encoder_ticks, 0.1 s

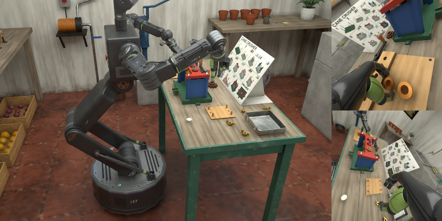R joints -46 96 71 89 121 -90 -42, 395 -441 1059, -2 0 -100, 61 80 -1, 44, tips 15 17 124, 24 77 125, 6 76 125, -10 40 66, -21 39 60. L joints 89 77 -102 122 79 -42 7, 413 250 836, -1 0 -100, -76 66 0, 48, tips 15 -16 124, 24 -78 125, 6 -78 125, -10 -41 66, -22 -39 60. Torso joints 341. Base. Camera -100 -1620 1615, 19 84 -50, 98 -22 0
1528,3138,2857,3055,3419,1029,1571,44,15,17,124,24,77,125,6,76,125,-10,40,66,-21,39,60,3056,2923,885,3436,2943,1570,2129,48,15,-16,124,24,-78,125,6,-78,125,-10,-41,66,-22,-39,60,341,0,0,2048

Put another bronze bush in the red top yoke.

1528,3138,2857,3055,3419,1029,1571,45,15,17,124,24,76,125,6,77,126,-10,39,66,-20,39,60,3056,2923,885,3437,2942,1570,2129,38,15,-21,124,24,-73,125,6,-74,125,-10,-41,66,-21,-39,60,341,0,0,2048
